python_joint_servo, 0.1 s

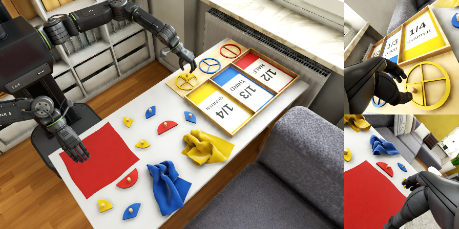R joints 111 20 -110 97 71 -67 84, 568 -17 130, 0 0 -100, 100 0 0, 81, tips 13 -10 103, 18 89 104, 3 90 105, -11 90 102, -24 88 86. L joints 107 83 -114 80 74 -49 31, 516 597 66, 1 1 -100, -89 -45 -1, 29, tips 12 -18 105, 20 -60 105, 5 -60 105, -9 -34 56, -18 -33 50. Torso joints 511. Base. Camera 1140 -32 926, -45 37 -81, 68 73 -5
right.servo_j([1.945, 0.354, -1.926, 1.697, 1.235, -1.173, 1.459])
right.gripper.move(0.081)
right.move_thumb(0.013, -0.010, 0.103)
right.move_index(0.018, 0.089, 0.104)
right.move_middle(0.003, 0.090, 0.105)
right.move_ring(-0.011, 0.090, 0.102)
right.move_little(-0.024, 0.088, 0.086)
left.servo_j([1.862, 1.453, -1.990, 1.394, 1.299, -0.856, 0.534])
left.gripper.move(0.029)
left.move_thumb(0.012, -0.018, 0.105)
left.move_index(0.020, -0.060, 0.105)
left.move_middle(0.005, -0.060, 0.105)
left.move_ring(-0.009, -0.034, 0.056)
left.move_little(-0.018, -0.033, 0.050)
torso.move(0.511)
base.move(0.000, 0.000, 0.000)

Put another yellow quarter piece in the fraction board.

left.servo_j([1.864, 1.455, -1.988, 1.404, 1.299, -0.861, 0.531])
left.move_thumb(0.012, -0.019, 0.105)
left.move_index(0.020, -0.059, 0.105)
left.move_middle(0.005, -0.061, 0.105)
left.move_ring(-0.009, -0.034, 0.055)
left.move_little(-0.017, -0.033, 0.050)
